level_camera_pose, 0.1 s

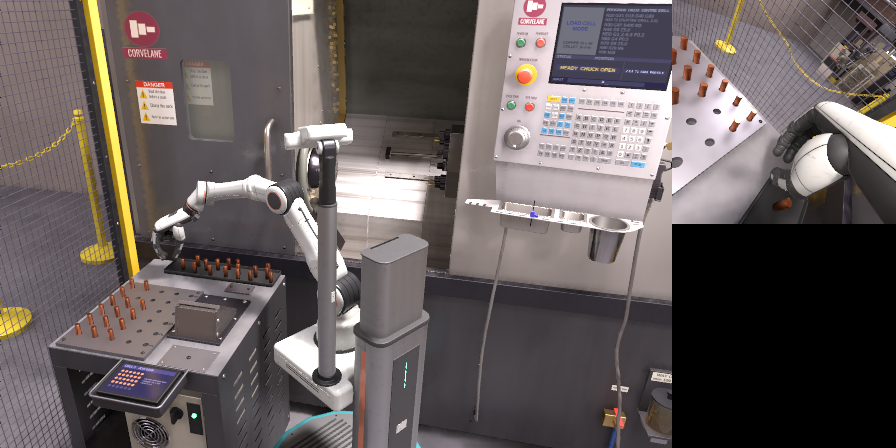R -636 916 1796, -9 100 0, -99 -9 -6, 18, tips 21 47 176, 34 86 178, 9 86 178, -14 57 93, -31 56 84. Base. Camera 1863, 0 40 92, 100 -1 0
R341729699491600500401491494018t500500500i500500500m500500500r500500500l500500500 B500500500

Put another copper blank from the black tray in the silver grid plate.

R346729710491600501400491495018i500501500l501500499
